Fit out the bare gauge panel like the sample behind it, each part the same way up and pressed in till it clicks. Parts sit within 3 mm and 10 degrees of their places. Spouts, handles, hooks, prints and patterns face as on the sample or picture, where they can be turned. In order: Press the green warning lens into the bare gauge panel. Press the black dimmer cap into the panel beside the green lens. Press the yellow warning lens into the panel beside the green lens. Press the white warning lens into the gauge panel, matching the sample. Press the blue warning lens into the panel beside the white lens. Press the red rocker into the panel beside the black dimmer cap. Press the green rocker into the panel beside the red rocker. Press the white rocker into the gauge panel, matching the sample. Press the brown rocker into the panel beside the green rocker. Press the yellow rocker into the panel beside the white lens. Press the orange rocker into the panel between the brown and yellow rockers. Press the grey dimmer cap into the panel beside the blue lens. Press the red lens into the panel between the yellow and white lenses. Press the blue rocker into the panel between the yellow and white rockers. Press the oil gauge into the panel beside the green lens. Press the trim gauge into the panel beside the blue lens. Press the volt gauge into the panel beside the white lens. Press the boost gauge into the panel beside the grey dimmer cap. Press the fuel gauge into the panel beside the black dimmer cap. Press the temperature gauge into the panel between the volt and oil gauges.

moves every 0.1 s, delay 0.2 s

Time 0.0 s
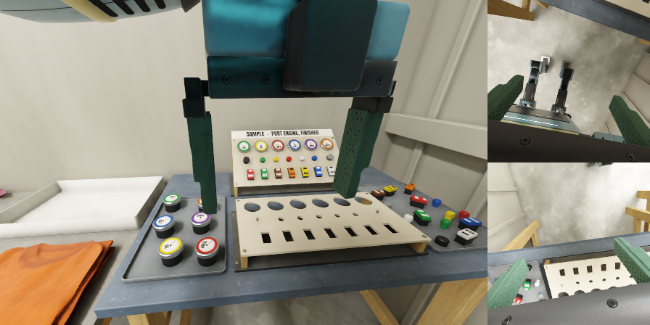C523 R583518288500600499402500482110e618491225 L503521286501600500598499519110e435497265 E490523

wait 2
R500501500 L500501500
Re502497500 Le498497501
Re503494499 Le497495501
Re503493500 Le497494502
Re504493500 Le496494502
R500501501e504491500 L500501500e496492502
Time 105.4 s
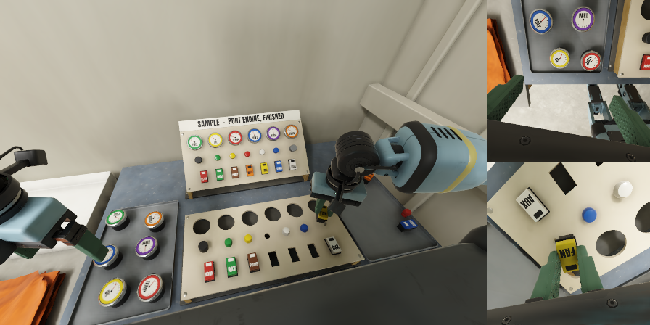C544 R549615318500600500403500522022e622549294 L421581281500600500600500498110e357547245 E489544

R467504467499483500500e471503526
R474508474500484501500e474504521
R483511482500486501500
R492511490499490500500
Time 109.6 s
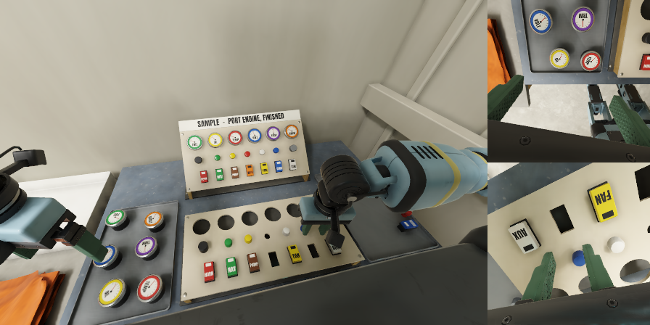C544 R545621311500600500400500502036e619552296 L421580281500600500600500498110e356547244 E489544

R540500533500511499500
R540501533500511499500
R540500534500511500500
R541500534501512500500
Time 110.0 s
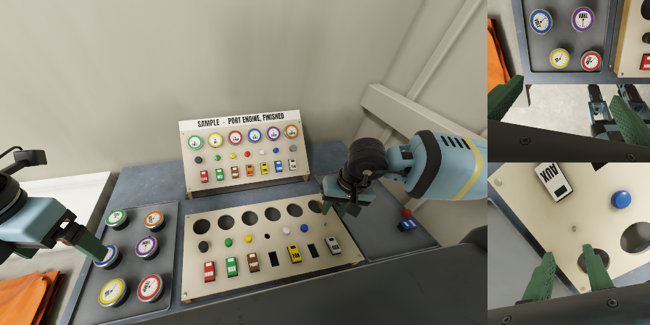C544 R563621325500600499402500519036e627550286 L421580281500600500600500498110e357547245 E489544

R540500533501512499500
R540501533500511499500
R539501533500511500500
R540500534500511500500e496497507
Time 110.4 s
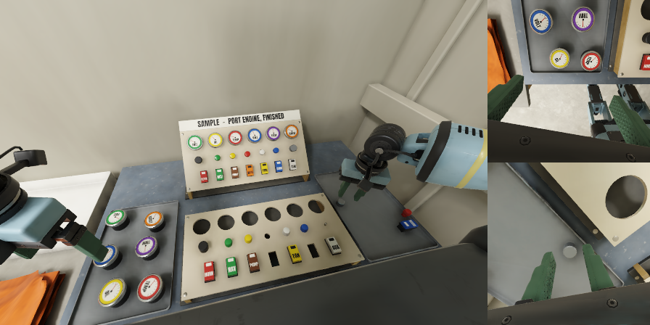C544 R581621340500600500407500536036e630550283 L421580281500600500600500498110e357547245 E489544

R540500534500511499500
R540500534501511499500
R539501533501511499500
R538505532500511499500
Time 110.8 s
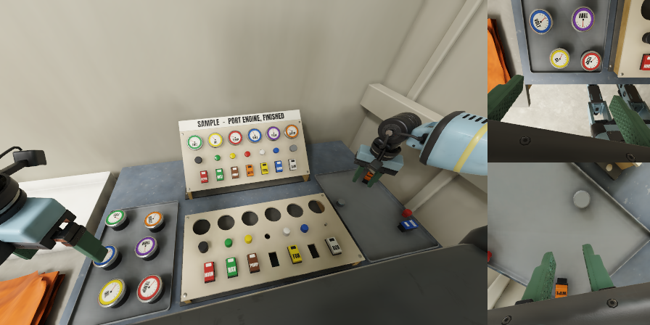C544 R598621354500600499414500551036e628550286 L421580281500600500600500498110e357547244 E489544

R536510529500511500500
R527517522501510500500
R516521513501508499500
R506518506500506499500
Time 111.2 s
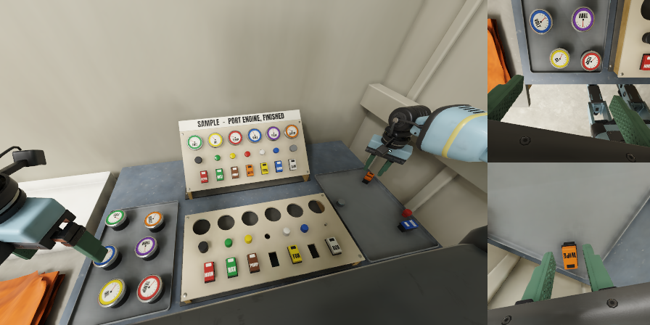C544 R615623368499600499424500565036e621552294 L421580281500600500600500498110e357547244 E489544

R501512502500504500500
hold
R500502500
hold
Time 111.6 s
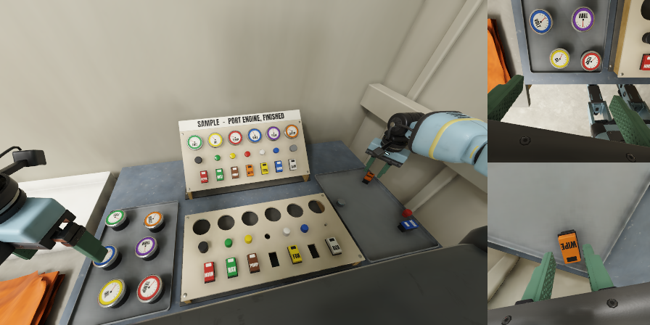C544 R619631372499600499431500572036e617556298 L421580281500600500600500498110e357547244 E489544

hold
R499505500
R499509500
R500510500
R500508501
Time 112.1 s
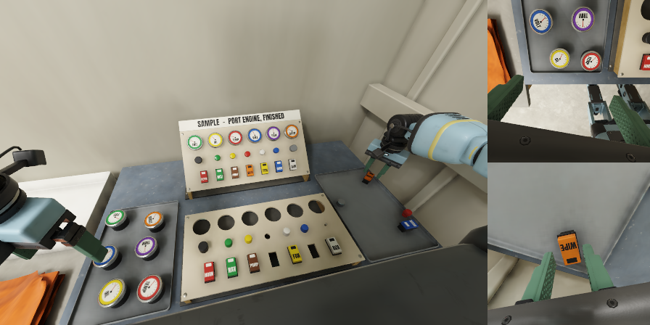C544 R619632372500600500431500572036e617556298 L421580281500600500600500498110e357547244 E489544

R500505500
hold
hold
R500500500500500499473
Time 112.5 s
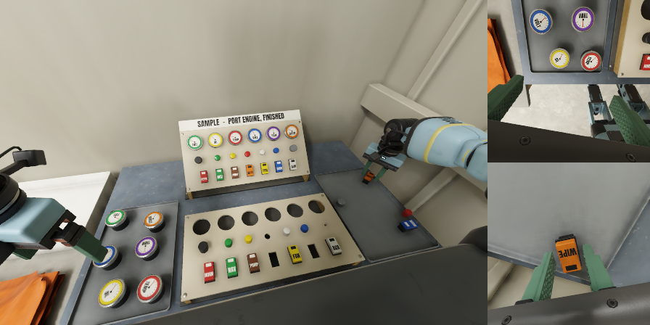C544 R619636372500600500431500572036e616558299 L421580281500600500600500498110e357547244 E489544

hold
R500500500500500500500
R500500500
R500498500
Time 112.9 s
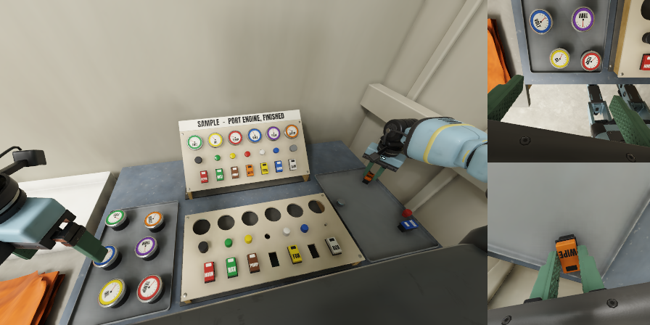C544 R619636372500600500431501572022e616558299 L421580281500600500600500498110e357547244 E489544

R500489500
R500478500
R497465498500498500500
R491459494500495500500
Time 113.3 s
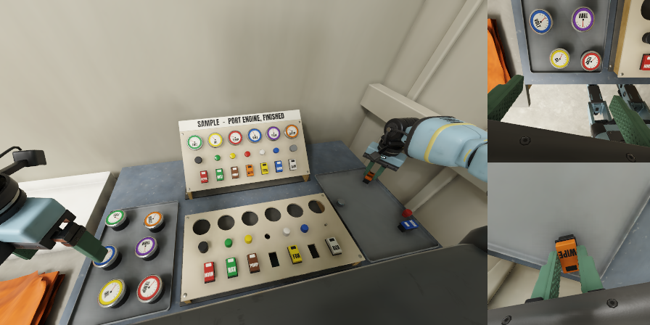C544 R619634372500600500431500572022e616557298 L421580281500600500600500498110e357547244 E489544

R480465485500492500500e515482484
R468477476499490500500
R461488471499490500500
R458497469500490501500
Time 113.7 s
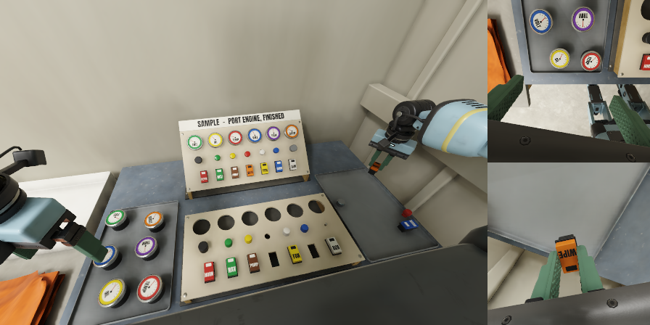C544 R615618369500600500426500567022e622550294 L421580281500600500600500498110e357547244 E489544

R458500468500490501500
R458500468499489501500
R458501469499489500500
R457501469499490500500
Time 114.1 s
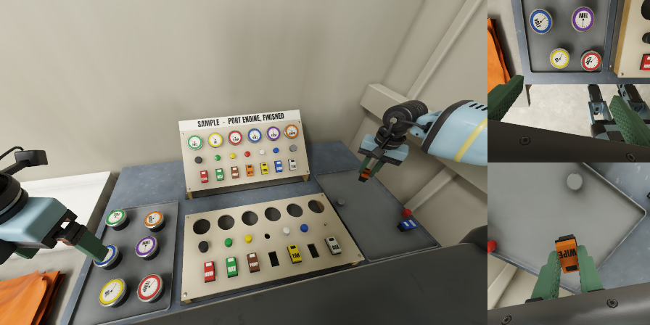C544 R597615356501600501416500555022e627549286 L421581281500600500600500498110e357547245 E489544

R457501469500490501500e500498500
R458500469500489501500e498497503
R458500468499489501500
R458501468499490500500
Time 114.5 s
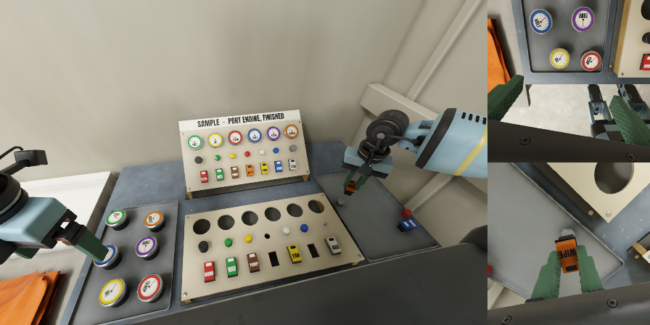C544 R579615342501600500409501541022e628548285 L421581282500600500600500498110e357547245 E489544

R458500469500490500500
R458500469500489501500
R458500469499489501500e483499521
R457500470499490500500
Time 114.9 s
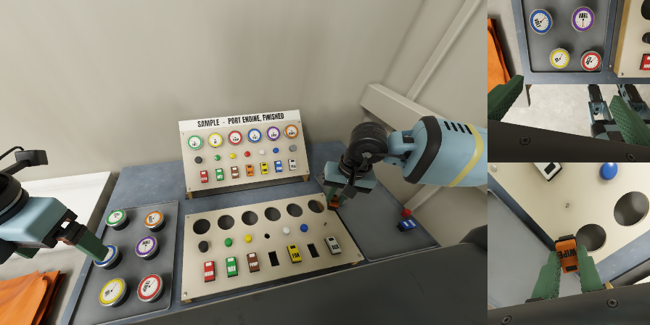C544 R560615328501600500403501525022e625549289 L421581282500600500600500498110e357547245 E489544

R454500476500490500500
R452501481500489500500
R454501479500489500500
R457500473500490501500e461501528
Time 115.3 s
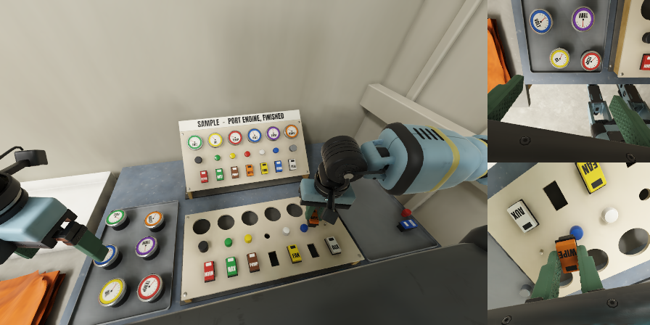C544 R541615316501600500400501509022e615549300 L421581282500600500600500498110e357547245 E489544

R463502467500490501500e462501524
R470504465499490500500
R478507471499490500500
R485511479500492501500
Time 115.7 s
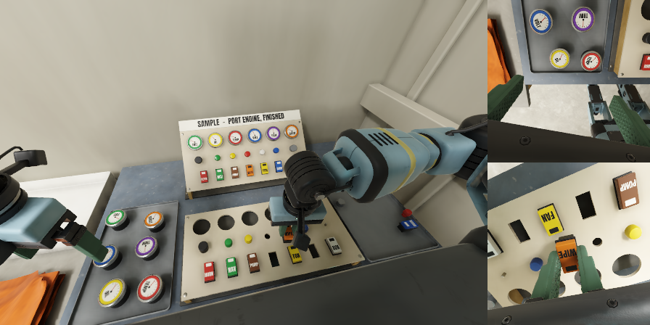C544 R523616304500600500400500493022e598550313 L421580281500600500600500498110e357547244 E489544

R493511489500494501500
R499508497500497500500
R500504500
R500502500500499500500
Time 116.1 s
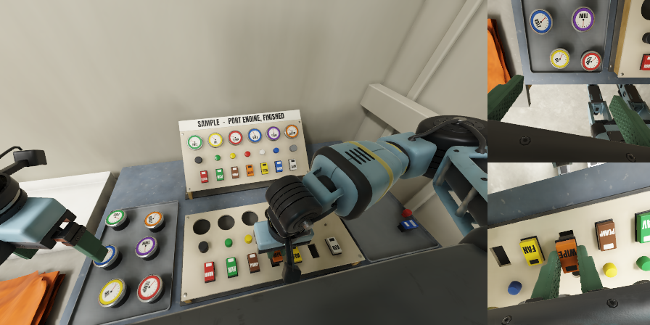C544 R516620294500600500402500481022e588554317 L421580281500600500600500498110e357547244 E489544

hold
hold
R501501500500501500500
R501504500500502500500
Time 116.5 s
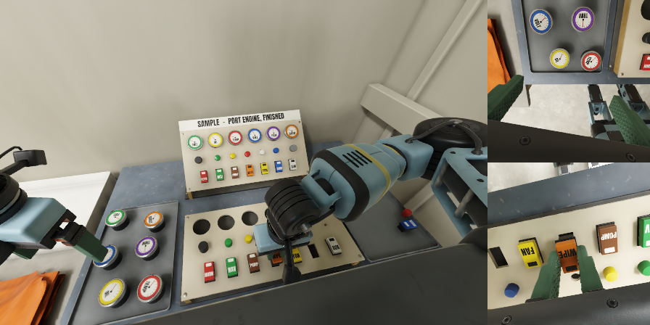C544 R516621294500600500402500479022e588555317 L421580281500600500600500498110e357547244 E489544

R501506500
R501507500
R500510500
R500515500
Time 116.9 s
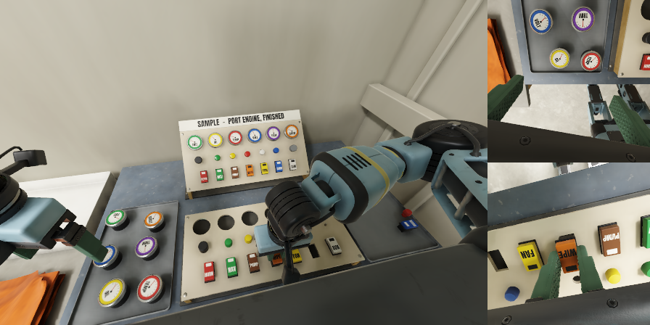C544 R516623294500600500402500481022e588555317 L421580281500600500600500498110e357547244 E489544

R501522500
R501517501
R501512500
hold
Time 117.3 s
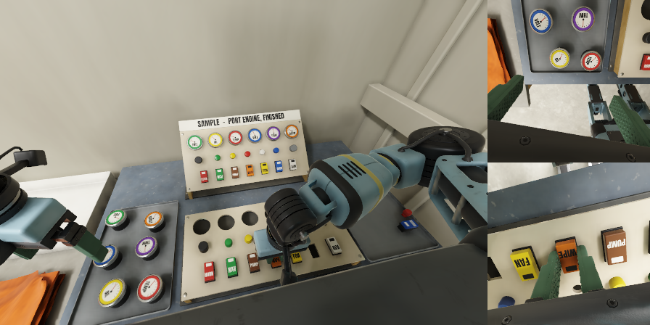C544 R516628294500600500402500481022e588559317 L421580281500600500600500498110e357547244 E489544

hold
hold
R501505500
R500499501
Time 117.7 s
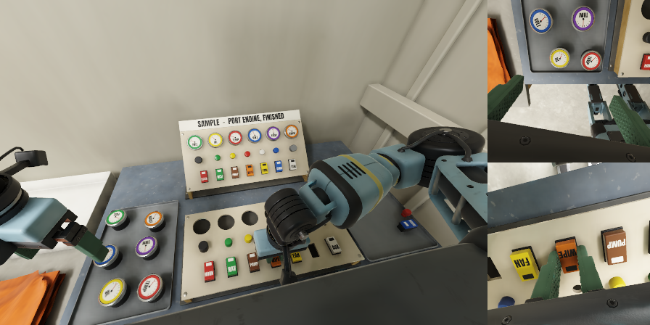C544 R516628294500600500402500481022e588559317 L421581281500600500600500498110e357547245 E489544

R500498501
hold
hold
hold
